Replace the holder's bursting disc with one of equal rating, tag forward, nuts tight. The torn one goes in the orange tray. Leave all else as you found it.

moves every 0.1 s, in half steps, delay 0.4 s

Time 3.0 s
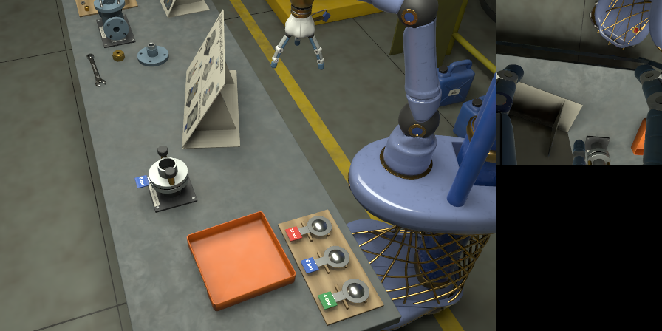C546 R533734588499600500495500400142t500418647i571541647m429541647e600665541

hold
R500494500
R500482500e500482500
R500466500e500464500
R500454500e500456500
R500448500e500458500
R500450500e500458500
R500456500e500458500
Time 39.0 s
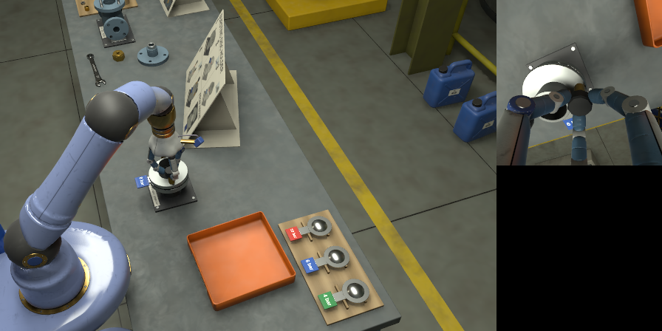C546 R442768502500600500450500413026t500480646i519511646m482511646e435660435

Rt500502499i497498499m504498499
Rt500499500i501500500m499500500
Rt500499500i501501500m499501500
Rt500498500i501501500m499501500
Rt500498500i502501500m499501500
Rt500496500i503502500m497502500
Rt500497500i502501500
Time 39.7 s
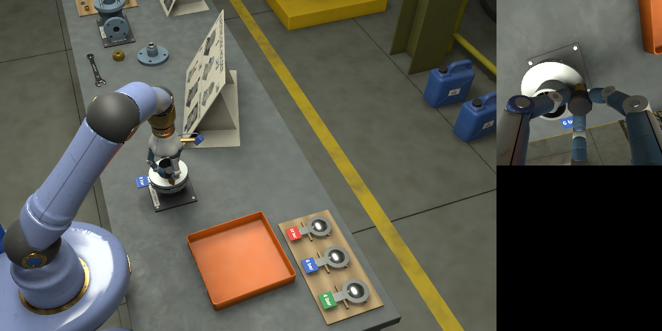C546 R442768502500600500453500412030t500478646i520511646m480512647e436661434

Rm497501500
Rt500498500i501501500
R500500500500514500500
R500500500500558500500
R500500500500596500500t500499501
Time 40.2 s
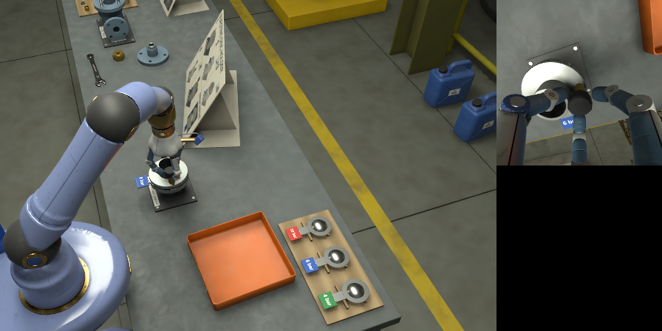C546 R442768502500600500453500412037t500474646i523513646m477514647e436661434

R500498500500612497500
R500498500500616497500i501500501
R500498500500616500500
R500500500500614500500i501500500
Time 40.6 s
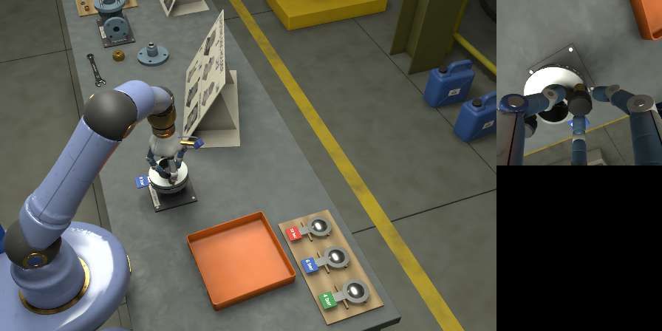C546 R442769502499600500430500428040t500472646i524514646m476514647e434660435

R500500500499614499500
R499500499499616499500
R500498500501616499500
R500498500501616499500
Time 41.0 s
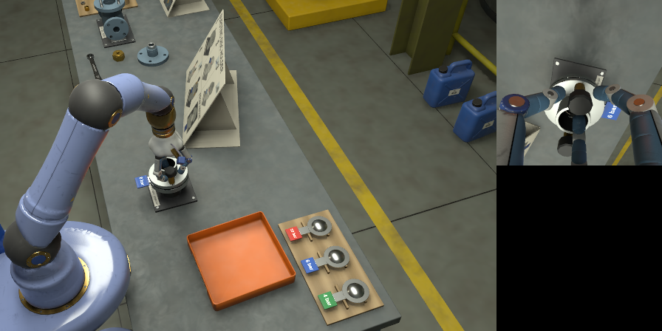C546 R442768502499600500400499505041t500472647i525514647m476514647e428657438

R500500500500614500500
R500500500499614499500
R500500500499614499500
R499500499500616500500
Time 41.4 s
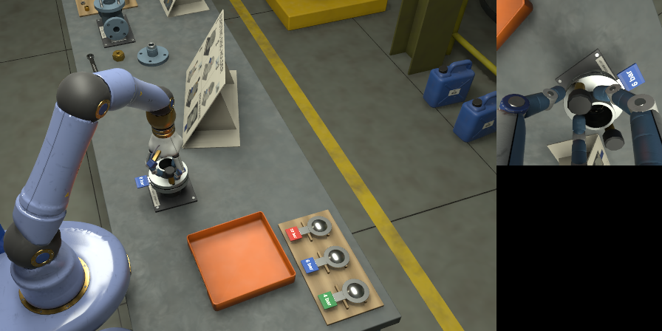C546 R442769502500600501439499579041t500472647i525514646m476514647e422655442

R500500500501614499500
R501500499501614499500
R500500500500616500500
R500498500500616500500
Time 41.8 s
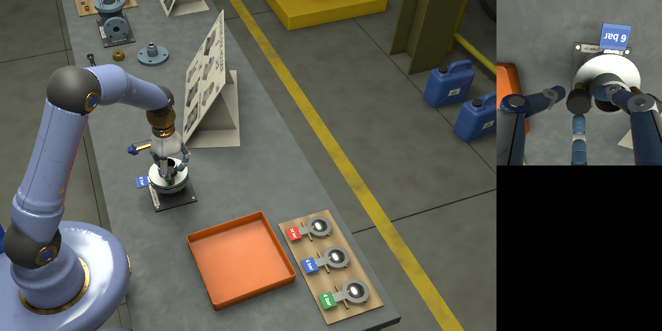C546 R442769502500600500519500598041t500472647i525514646m476514647e416654445

R500498500499614499500
R499500499499614499500
R500500500500616500500
R501500499501616499500
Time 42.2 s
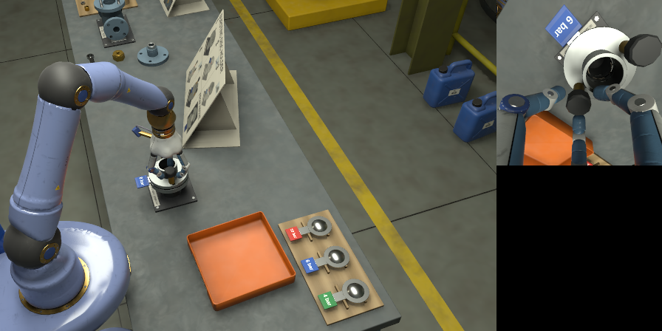C546 R442769502499600500587500549041t500472647i525514646m476514647e412653447

R501500499500616497500
R499500499499614499500
R500500500500614500500
R500500500500614500500
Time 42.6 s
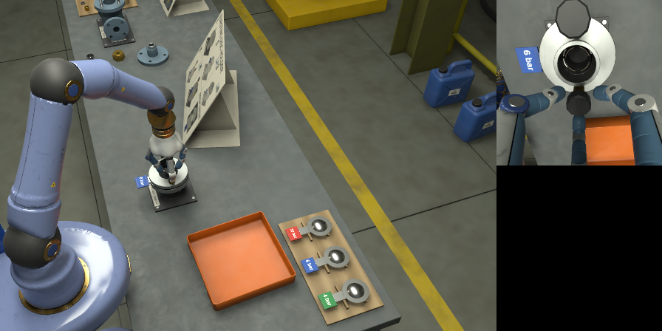C546 R442769502499600500594501467041t500472647i525514646m476514647e407653450

R500500500499616499500e468508521
R499500501499616499500
R499500501500614500500
R501500499500600500500
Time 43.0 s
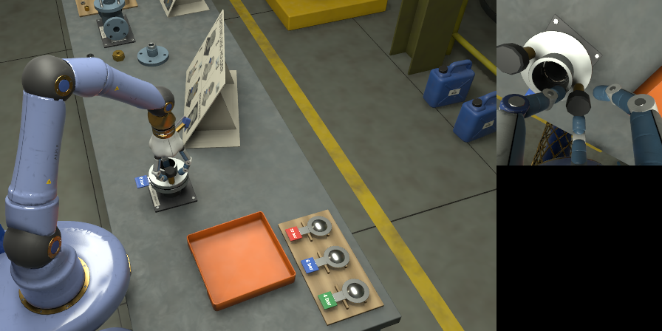C546 R442769502499600500537501407041t500472647i525514646m476514647e402654453

R501500499499558499500
hold
R499500499500502500500
hold
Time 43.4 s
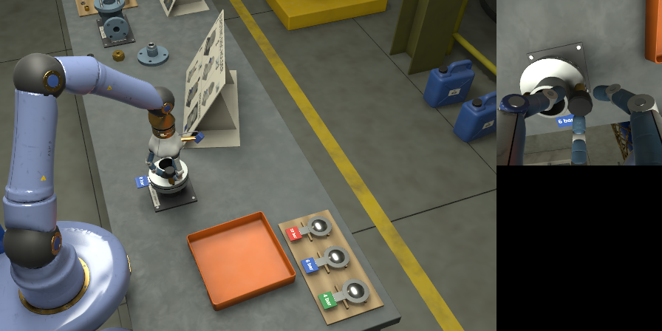C546 R442769502499600500455500411041t500472647i525514646m476514647e396656458

Rt500505500i497498500m504498500
Rt500506500i496498500m505497500
Rt500506500i496498500m505497500
Rt500506500i496498500m505497500
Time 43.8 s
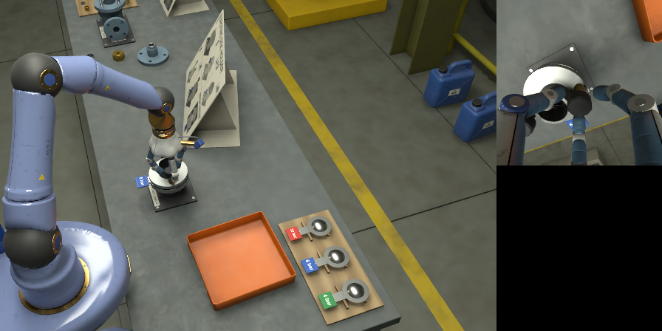C546 R442769502500600500441500419041t500472647i525514646m476514647e394656459

Rt500503500i496498500m501500500
R500500500t500500499i496498500
Rt500504498i498499499m504498498
Rt500511496i491495495m513492494
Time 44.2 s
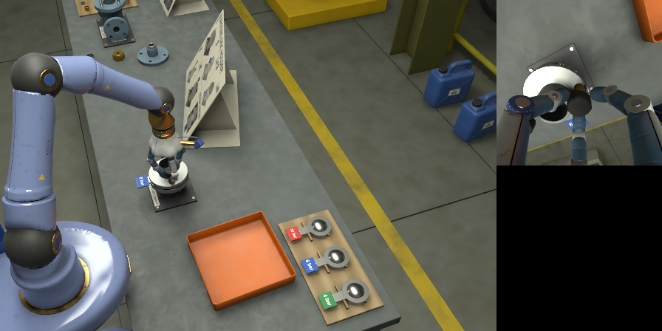C546 R442769502500600500441500419031t500478647i521512647m479512647e394656459

Rt500516494i485491492m519489491
hold
R500498500500486500500t500514494m517489491
R500498500500444500500
R500498500500404500500
R501498499500386500500t500515493i484490491m518488490
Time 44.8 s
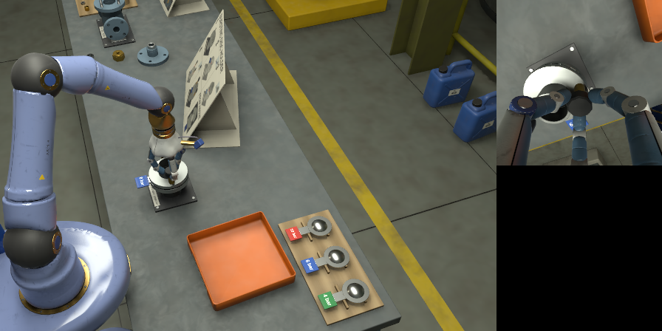C546 R442769502500600500441500419026t500480647i518511646m481511647e394656459

R501498499500384500500t500517492i482489490m520487488
R501498499501384501500t500518491i480488489m523486487
R501498499501384501500
R501498499500384500500
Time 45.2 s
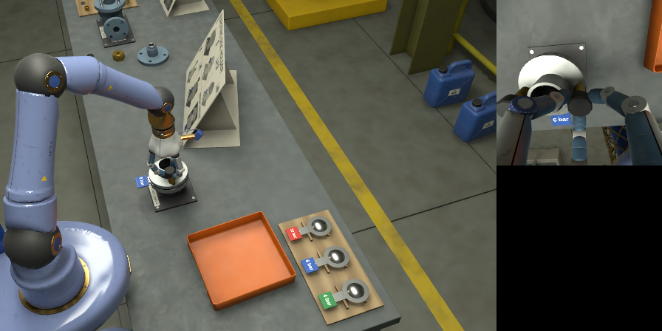C546 R442769502500600500486500401026t500480647i518511646m481511647e397656457

R501498499500386500500i481488489
R501498499500386500500
R501498499500384500500
R501498499500384503500
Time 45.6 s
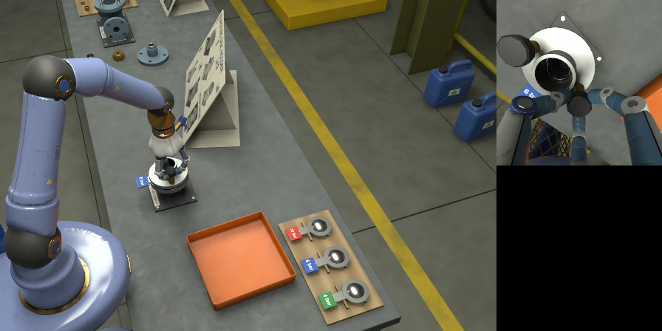C546 R442769502500600500566500425026t500480647i517511646m481510647e402654453

R503498500500384503500
R503498500500386500500
R503498500500384500500
R503498500501384501500
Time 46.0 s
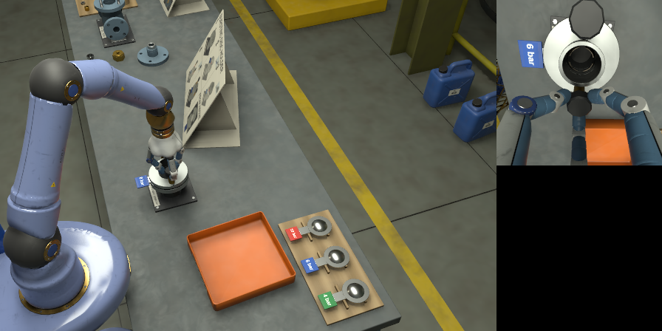C546 R442769502500600500600500500026t500480647i518510646m481510647e407653450

R503498500501386501500
R503498500500386500500
R501498501500384500500
R501498501499384501500
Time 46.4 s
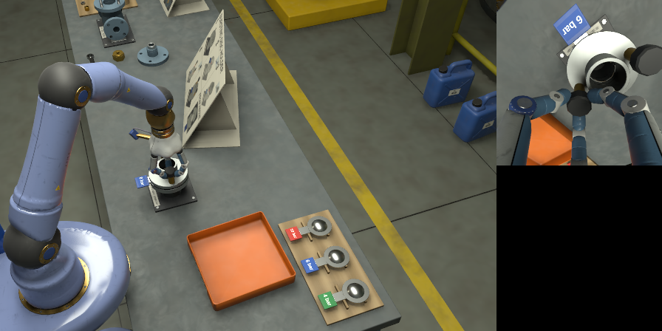C546 R442769502500600500565500576026t500479647i518510646m481510647e412653447

R501498501499384501500
R501498501500384503500
R501498501501384501500
R501498501501384501500
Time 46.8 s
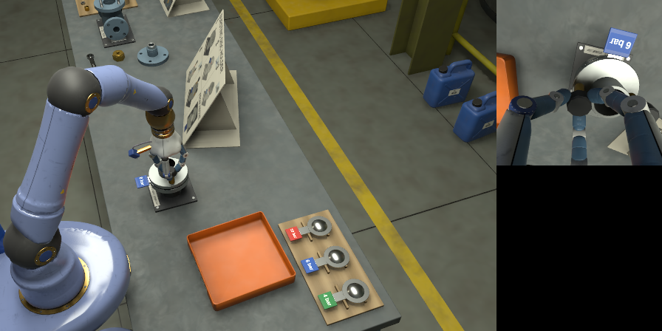C546 R442769502500600500486500599026t500480647i518510646m482511647e417654444

R501498501500386500500t500519491m521485487
R501498501499386501500
R501498501499384501500
R501498501501384501500
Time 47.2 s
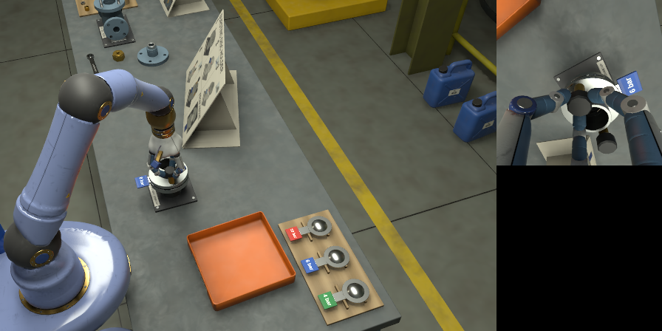C546 R442769502500600500416500554026t500480647i518510646m482511647e423655441

R499498501501384501500
R499498501499384501500
R500498503499400501500
R500498500500442500500
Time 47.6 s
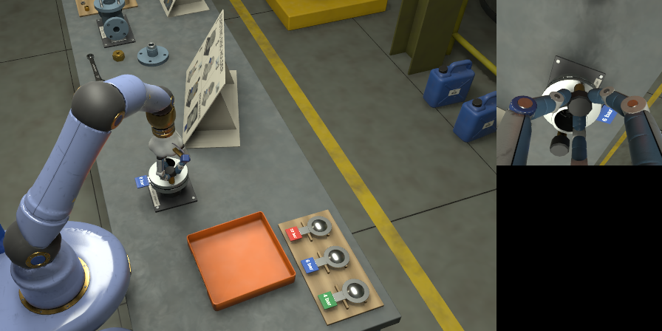C546 R442768502500600500404500472026t500480647i518510646m482511647e429657438

hold
R500498500500498500500
hold
hold
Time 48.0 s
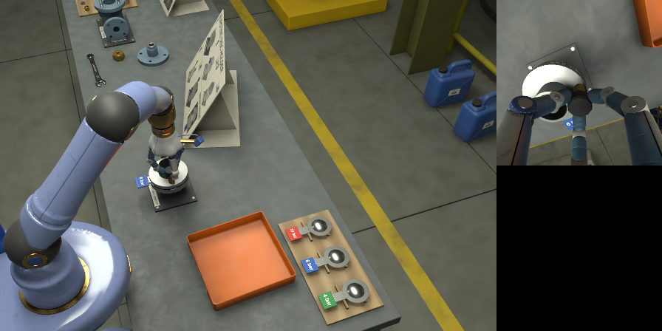C546 R442768502500600500450500413026t500480647i518511646m481511647e436661435

Rt500512495i487492493m515490493
Rt500503499i497498499m504497499
Rt500499500i501500500m499500500
Rt500499500i501501500m499500500
Rt500498499i501501499m499501499
Rt500498499i502501499m498501499
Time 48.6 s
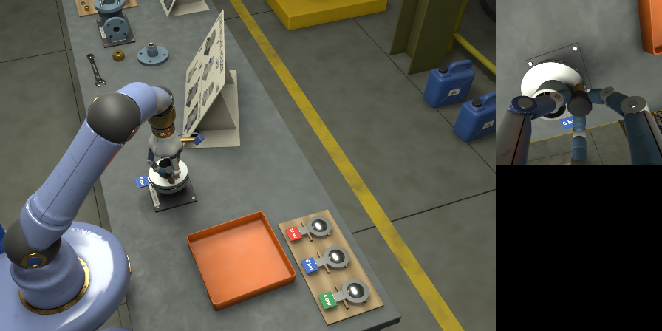C546 R442768502500600500453500412027t500480647i518511646m481511647e436661434

Rt500493500i505503500m495503499
R500500500t500494500
Ri503501501m498501500
Rt500499500
R500500500500514500500
R500500500500556500500
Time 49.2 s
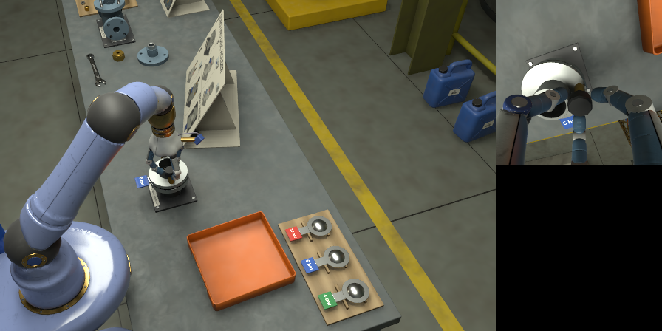C546 R442768502500600500453500412038t500473647i523514646m476514647e436661434

R500500500501596499500
R500498500501614499500
R499498499500616500500
R500500500499614499500
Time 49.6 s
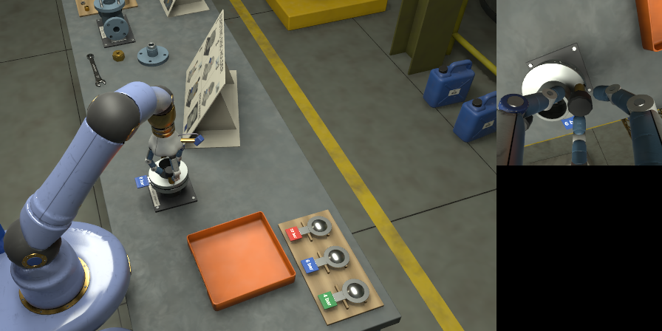C546 R442768502500600500445500416042t500471647i525514647m475514647e436661434

R500500500499616499500
R500498500501616499500
R501500499501614499500
R501500499499614499500
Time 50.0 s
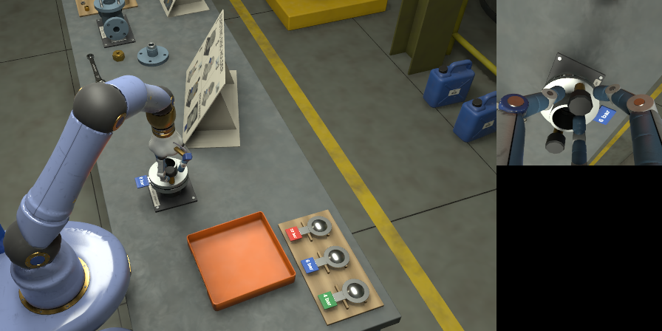C546 R442768502499600500401499484041t500471647i525514647m475514647e430657437

R500500500499614499500
R500498500500614500500
R499498499501616499500
R500500500500616500500
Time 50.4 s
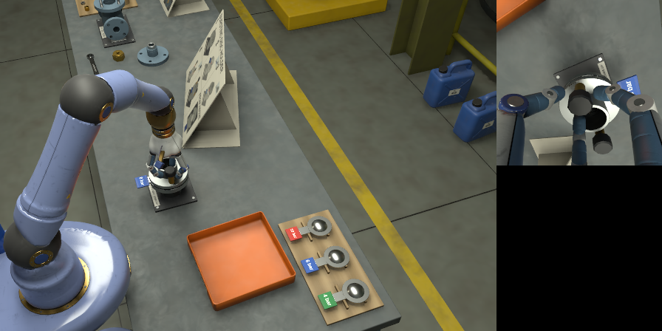C546 R442769502500600500423500564041t500471647i525514647m475514647e423655440

R500500500500616500500
R500500500499614499500
R499500499499614499500
R500500500501616499500
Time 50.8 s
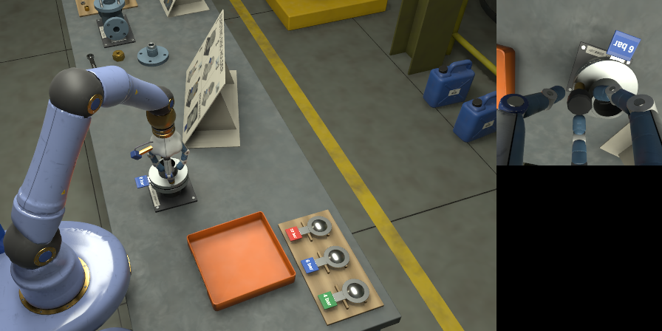C546 R442769502500600500498500600041t500471647i525514647m475514647e418654444

R500500500501616499500
R500498500500614500500
R500500500499614499500e471500519
R501500499499616499500
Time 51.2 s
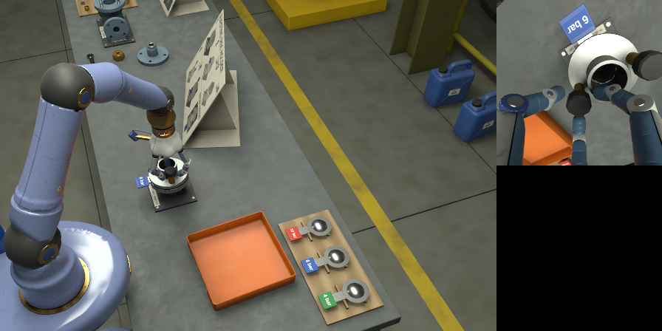C546 R442769502500600500574500567041t500471647i525514647m475514647e413654447

R500500500501616499500
R500500500501614499500
R499500499499614499500
R499500499499614499500
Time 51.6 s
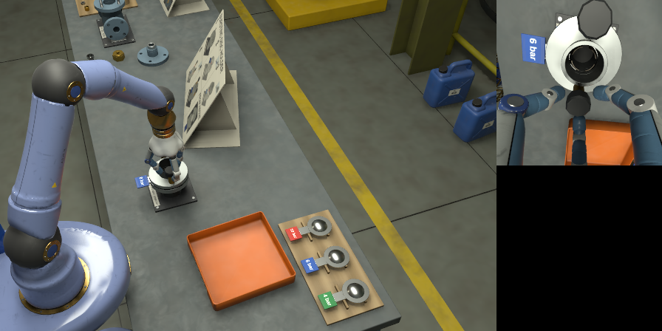C546 R442769502500600500599500488041t500471647i525514647m475514647e408653450

R500500500500616500500
R500500500500616500500
R500500500499616499500
R500500500499614499500
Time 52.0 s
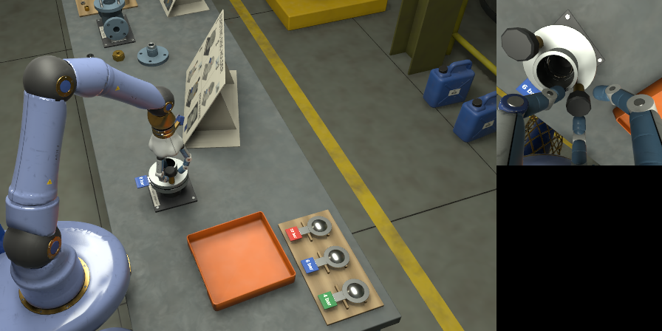C546 R442769502500600500556500417041t500471647i525514647m475514647e403654453

R500500500500600500500
R500500500500558500500
hold
R501500499499502499500
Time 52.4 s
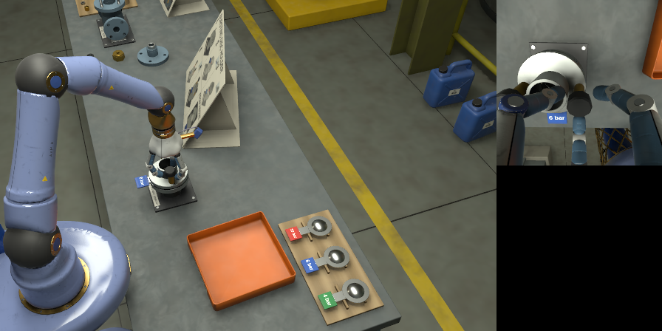C546 R442769502500600500474500404041t500471647i525514647m475514647e398655456

hold
hold
Rt500504500i496498500m503498500
Rt500505500i495497500m504497500
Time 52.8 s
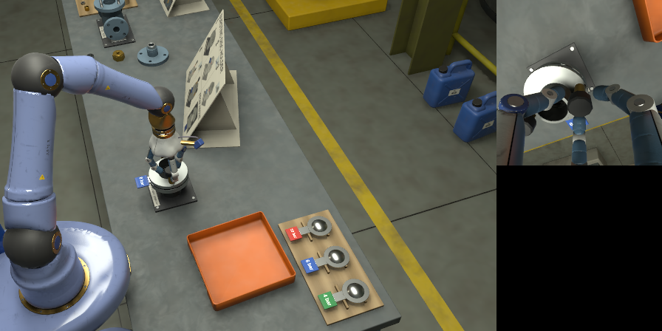C546 R442769502500600500441500419041t500471647i525514647m475514647e395656459

Rt500505500i495497500m504497500
Rt500505500i495497500m505498500
Rt500505500i495497500m505498500
Rt500505500i499499500m500500499
Rt500504498i493496497m506496497
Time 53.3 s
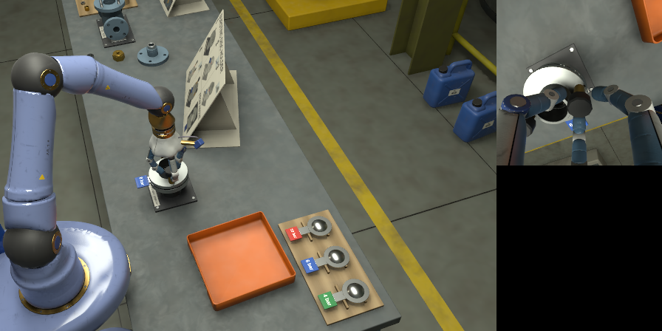C546 R442769502500600500441500419035t500474647i522513647m477513647e395656459

Rt500510495i485492492m515492493
Rt500514493i480489489m520489490
Rt500511495i483491491m517491492
R499498499501486501500
R499498499501444501500
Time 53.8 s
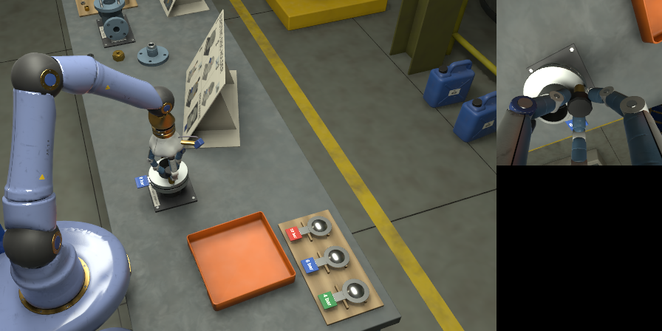C546 R442769502500600500441500419028t500479647i519511647m479511647e395656459

R500498500500404500500
R500498500500386500500t500513494i482490490m518491491
R500498500500384500500t500515493i480489489m521490489
R499498499501386501500t500516492i478488487m523489488
R499498499501386501500
